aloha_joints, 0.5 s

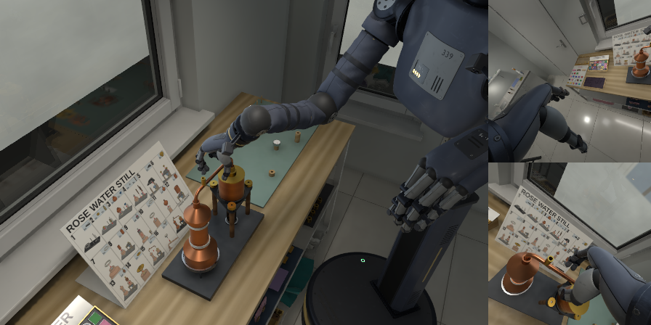R joints 31 0 -26 85 -21 -98 66, 608 -142 320, 4 4 -100, 68 -73 0, 45, tips 15 17 124, 23 77 125, 6 76 125, -10 41 66, -21 40 58. L joints 49 79 -10 128 83 -99 40, 410 351 639, 0 0 -100, -100 0 0, 96, tips 15 12 123, 21 -106 124, 4 -106 125, -13 -107 122, -28 -104 102. Torso joints 920. Base. Camera 810 645 1077, -26 -70 -66, -94 33 2
[0.850, 1.373, -0.170, 2.242, 1.443, -1.722, 0.703, 1.00, 0.015, 0.012, 0.123, 0.021, -0.106, 0.124, 0.004, -0.106, 0.125, -0.013, -0.107, 0.122, -0.028, -0.104, 0.102, 0.548, -0.002, -0.446, 1.490, -0.367, -1.705, 1.151, 0.47, 0.015, 0.017, 0.124, 0.023, 0.077, 0.125, 0.006, 0.076, 0.125, -0.010, 0.041, 0.066, -0.021, 0.040, 0.058, 0.920, 0.000, 0.000, 0.000]

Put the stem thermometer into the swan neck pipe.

[0.850, 1.373, -0.171, 2.246, 1.442, -1.722, 0.706, 1.00, 0.015, 0.012, 0.123, 0.021, -0.106, 0.124, 0.004, -0.106, 0.125, -0.013, -0.107, 0.122, -0.028, -0.104, 0.102, 0.501, 0.086, -0.411, 1.682, -0.315, -1.801, 1.079, 0.46, 0.015, 0.017, 0.124, 0.023, 0.077, 0.125, 0.006, 0.077, 0.125, -0.010, 0.041, 0.066, -0.021, 0.039, 0.060, 0.921, 0.000, 0.000, 0.000]
